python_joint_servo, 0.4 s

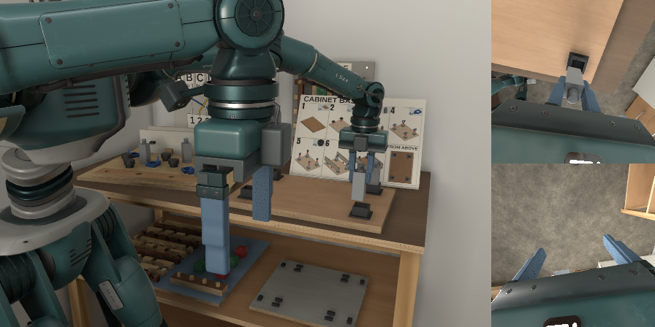R joints 100 48 -90 90 -83 98 -138, 502 -264 273, 0 0 -100, 0 100 0, 110. L joints 101 -5 125 63 62 67 38, 552 416 126, -1 0 -100, 100 -7 -1, 29. Torso joints 424. Base. Camera 647 -630 462, -35 89 -29, 93 36 0
right.servo_j([1.751, 0.845, -1.574, 1.566, -1.451, 1.703, -2.412])
right.gripper.move(0.110)
left.servo_j([1.758, -0.088, 2.178, 1.096, 1.089, 1.164, 0.657])
left.gripper.move(0.029)
torso.move(0.424)
base.move(0.000, 0.000, 0.000)

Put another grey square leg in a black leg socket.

left.servo_j([1.750, -0.083, 2.175, 1.062, 1.089, 1.173, 0.680])
left.gripper.move(0.020)
